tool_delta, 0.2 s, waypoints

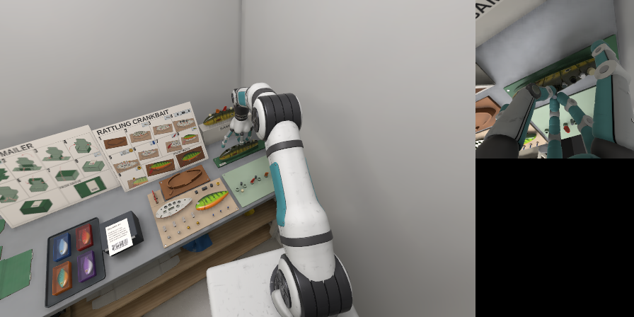R 17 725 743, 0 100 0, 63 0 -77, 5, tips 0 -10 146, 90 -30 145, 6 8 146, -7 9 146, -89 -29 145. Base. Camera 814, 0 76 65, 100 0 0

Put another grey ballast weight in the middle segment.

R501500504500500500495t500509495i500500500m494493496r506493496l500500500 B500500500
